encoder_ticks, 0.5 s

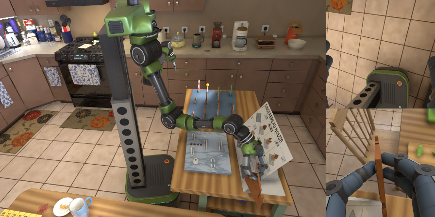R joints 41 16 97 -3 -56 121, 494 -704 190, -5 -74 -67, -100 3 5, 2, tips 0 -12 145, 12 8 146, -12 8 146. L joints 60 -7 132 14 -103 109, 230 541 160, -28 35 -89, 93 -13 -35, 126, tips 0 75 145, 12 -74 147, -12 -74 147. Torso joints 752. Base. Camera 113 -1219 942, 2 82 -57, 100 -7 -6
2516,2232,3153,2012,1412,3427,2,0,-12,145,12,8,146,-12,8,146,2734,1970,3546,2210,872,3285,126,0,75,145,12,-74,147,-12,-74,147,752,0,0,2048

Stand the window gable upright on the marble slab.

2516,2232,3153,2012,1412,3427,0,0,-2,141,12,-1,142,-12,-1,142,2734,1971,3546,2210,872,3285,126,0,75,145,12,-74,147,-12,-74,147,752,17,105,2016
